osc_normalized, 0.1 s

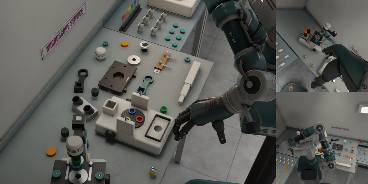R 242 225 347, 0 0 -100, 100 0 0, 96, tips 15 -12 123, 21 106 124, 4 106 125, -13 107 122, -28 104 102. Base. Camera 385 862 1186, 3 -68 -73, -99 -9 5

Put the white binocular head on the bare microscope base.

[0.010, -0.011, 0.000, 0.000, 0.000, 0.000, -1.00, 0.000, 0.012, 0.003, 0.000, -0.009, 0.003, 0.000, -0.012, 0.000, 0.000, -0.012, 0.000, 0.000, -0.009, 0.006, 0.000, 0.000, 0.000]
